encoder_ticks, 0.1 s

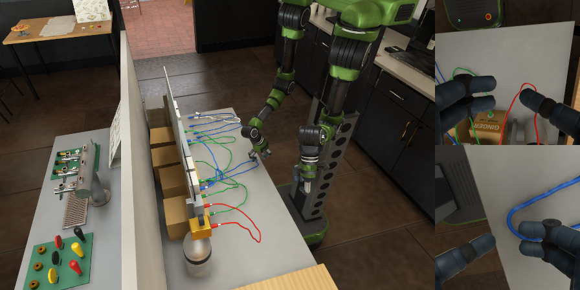R joints -33 -6 75 25 -100 38, 265 -48 39, 0 -1 -100, 99 -13 0, 23, tips 0 -21 130, 12 19 131, -12 19 131. L joints 40 -11 135 -18 -98 -146, 303 424 351, 1 -17 -99, 18 97 -16, 23, tips 0 21 130, 12 -19 131, -12 -19 130. Torso joints 816. Base. Camera 799 1057 1229, -18 -73 -66, -97 26 -2
1673,1979,2901,2330,905,2483,23,0,-21,130,12,19,131,-12,19,131,2500,1921,3586,1847,932,386,23,0,21,130,12,-19,131,-12,-19,130,816,0,0,2048

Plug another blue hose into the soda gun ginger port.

1667,1992,2875,2277,878,2384,21,0,-19,129,12,18,130,-12,18,130,2500,1922,3585,1846,931,386,23,0,21,130,12,-19,131,-12,-19,130,816,0,0,2048
